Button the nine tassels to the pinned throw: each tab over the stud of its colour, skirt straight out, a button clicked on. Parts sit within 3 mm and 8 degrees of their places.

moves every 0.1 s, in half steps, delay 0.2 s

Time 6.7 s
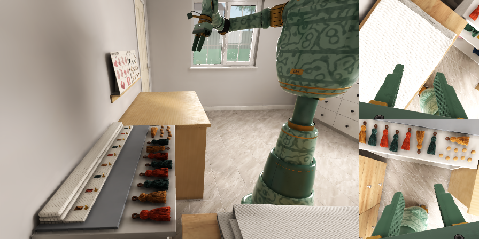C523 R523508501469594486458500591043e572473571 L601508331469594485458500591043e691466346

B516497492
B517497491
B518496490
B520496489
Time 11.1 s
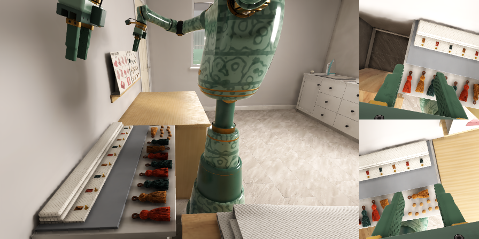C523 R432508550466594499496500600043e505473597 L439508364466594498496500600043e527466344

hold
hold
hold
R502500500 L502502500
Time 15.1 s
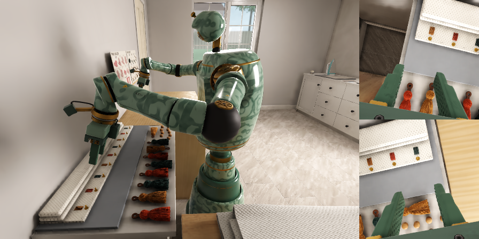C523 R431580551466594499497500600043e501545600 L439581364466594498496500600043e524542341

R502534500e496536504 L500534500e500536496
R502532500e496536504 L500534500e500536496
R502534500e496536504 L502534500e500538496
R500532500e496534504 L502532500e500536496
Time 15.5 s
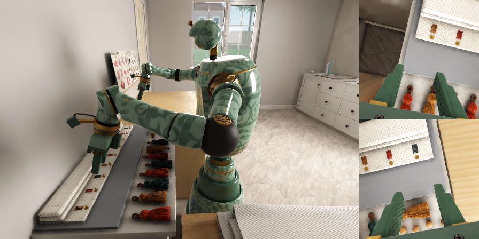C523 R432589551466594499497500600043e499555601 L439590364466594498496500600043e524552340

R500526500e494532505 L502526500e500532496
R502520500500500502500e494530505 L500520500500500502500e500530496
R502512500e496520504 L500512500e500522498
Le498512500
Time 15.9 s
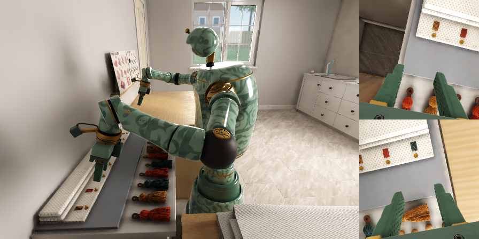C523 R432595551466594499497500600043e499561602 L439595364466594498496500600043e524558340

hold
hold
hold
hold
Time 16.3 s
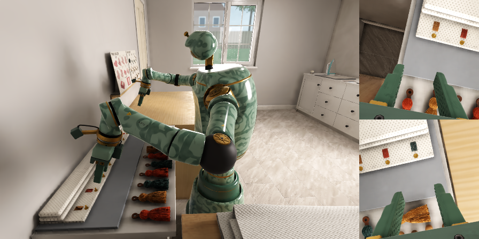C523 R432595551465594499497500600043e498563603 L439596364466594498496500600043e523561339

L502500500
E510505
E525513
E534518
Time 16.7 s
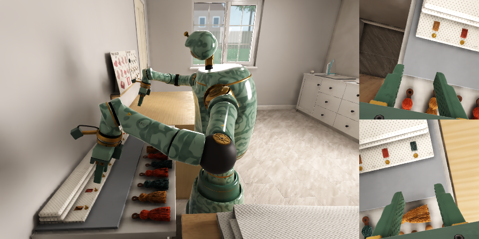C523 R432596551466594499497500600043e498563603 L439596364466594498496500600043e523561339

E528515
hold
hold
hold
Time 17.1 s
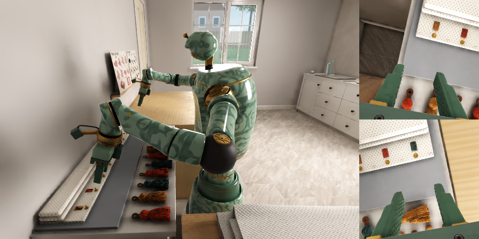C523 R432596551466594499497500600043e498563603 L439596364466594498496500600043e524561339

hold
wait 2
R509508482 L508508512
R516516459 L515518525500500498500
R523526433 L525530537500502494500
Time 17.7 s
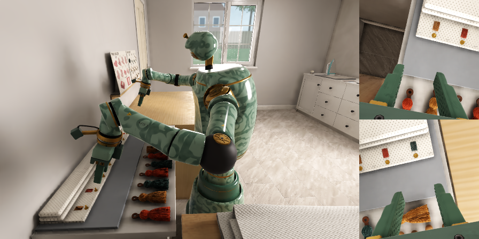C523 R432596550465594499497500600043e498563602 L439596364466594498496500600043e524561339

R528534411500502500500 L532540547500502494500
R534540397 L536546554500502494500
R536540391 L538546558502502492500
R537542389500502500500 L540550560502502492500
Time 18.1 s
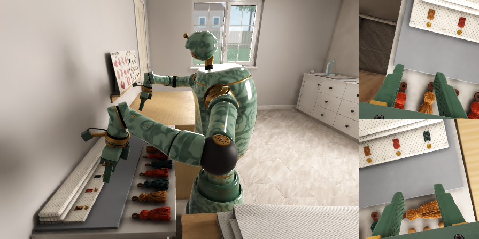C523 R437602535466594499498500600043e489567595 L445604373469595499497500600043e524562339

R537544389 L540550560500502492500
R536542391 L540548560500502492500
R536542391 L538546560500502492500
R537542389500502500500 L540548560500502492500
